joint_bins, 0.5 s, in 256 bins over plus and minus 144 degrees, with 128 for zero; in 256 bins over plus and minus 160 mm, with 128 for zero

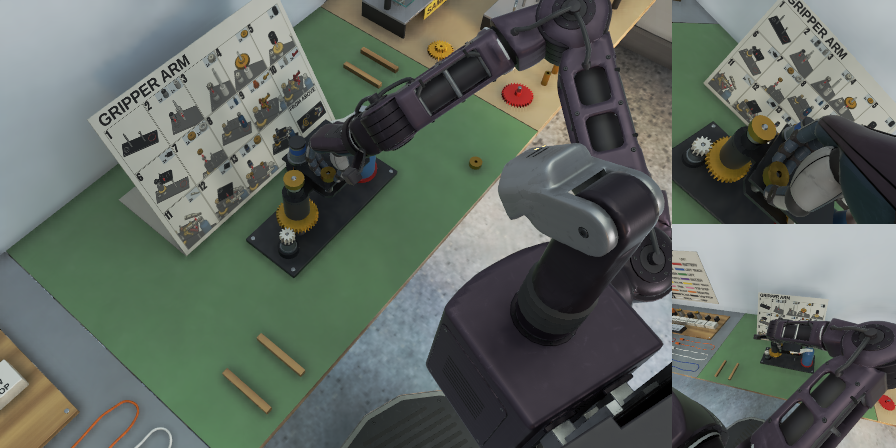R joints 115 25 -119 118 62 -52 83, 474 15 177, -1 0 -100, 91 41 -1, 19, tips 12 24 104, 20 56 105, 5 55 105, -8 34 49, -17 33 45. Torso joints 600. Base. Camera -76 314 1022, 46 -26 -85, -49 -87 0

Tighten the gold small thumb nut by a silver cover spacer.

134 110 122 119 147 111 168 14 128 128 128 128 128 128 128 128 128 128 129 127 128 129 127 128 128 128 128
